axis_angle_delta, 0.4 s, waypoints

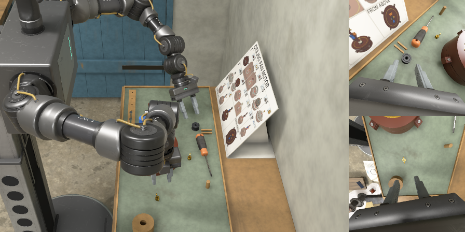R 436 -253 170, 0 0 -100, 98 19 0, 39. L 564 164 69, 32 -55 -78, -87 -49 -1, 44. Base. Camera 405 -1148 1294, 5 73 -69, 100 -4 4

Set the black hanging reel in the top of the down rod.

right position: 0.0 -0.1 0.0
left position: 1.8 -2.9 -4.0; rotation: -0.67 -0.02 0.74 1.4
base: 0.0 0.0 0.0
